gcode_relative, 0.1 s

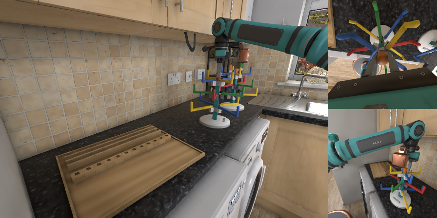R 742 60 272, 0 0 -100, 67 -74 1, 28. Base. Camera 132 698 363, 85 -43 -31, -46 -89 -2

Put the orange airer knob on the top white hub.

G91 G1 X-0.2 Y0.6 Z0.0 A0.1 B-0.2 C0.1 S41.4
